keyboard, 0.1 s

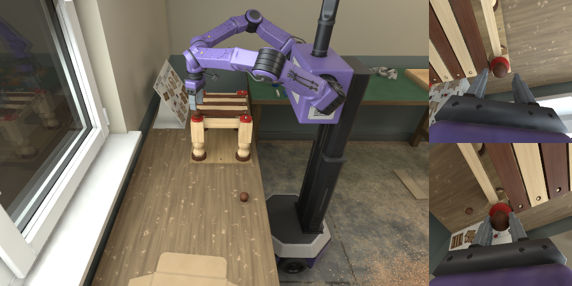R -77 623 1340, -1 100 0, -28 0 -96, 37. L -80 586 1079, 1 100 0, -40 0 -92, 53. Base. Camera 897, 0 60 80, 100 0 0

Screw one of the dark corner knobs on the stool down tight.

R> f2 x14
